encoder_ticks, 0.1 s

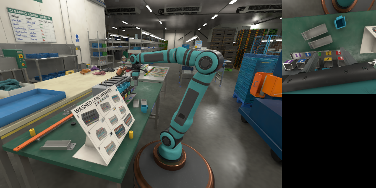R joints -34 -21 118 0 82 -36, 380 211 200, 0 0 -100, -94 34 0, 72. Base. Camera -708 437 531, 91 -23 -34, -24 -97 2
1666,1812,3395,2046,2983,1634,72,0,0,2048

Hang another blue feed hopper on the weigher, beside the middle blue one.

1647,1744,3484,2049,2962,1616,72,0,0,2048
